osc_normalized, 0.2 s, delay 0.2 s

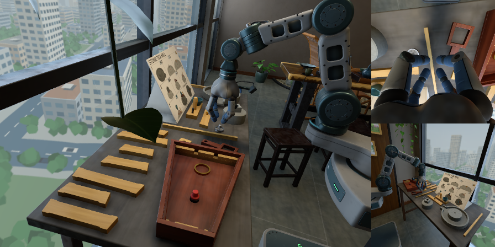R 571 -91 97, 0 1 -100, 71 71 0, 28, tips 0 -24 157, 23 0 157, 0 24 158, -24 0 157. Base. Camera 478 739 482, 24 -85 -46, -94 -31 10

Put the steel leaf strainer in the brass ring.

[0.007, -0.102, -0.070, 0.000, 0.000, 0.000, 0.65, 0.000, 0.000, 0.000, 0.000, 0.000, 0.000, 0.000, 0.000, 0.000, 0.000, 0.000, 0.000, 0.000, 0.000, 0.000]
